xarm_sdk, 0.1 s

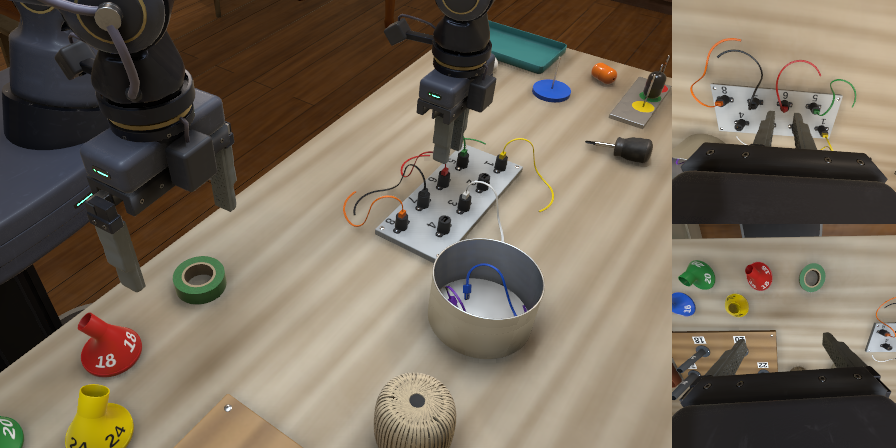R 445 -17 190, 0 0 -100, 0 100 0, 110. L 534 381 76, 0 0 -100, 7 100 0, 26. Camera 786 -283 578, -40 61 -68, 84 54 -1
right.set_servo_cartesian([444.9, -16.7, 189.8, -180.0, -0.1, -180.0])
right.set_gripper_position(850)
left.set_servo_cartesian([533.6, 380.5, 76.1, 180.0, 0.1, 175.8])
left.set_gripper_position(199)

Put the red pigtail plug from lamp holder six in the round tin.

right.set_servo_cartesian([444.9, -16.9, 189.8, -180.0, -0.1, -180.0])
left.set_servo_cartesian([533.2, 381.5, 50.9, 179.8, 0.0, 175.8])
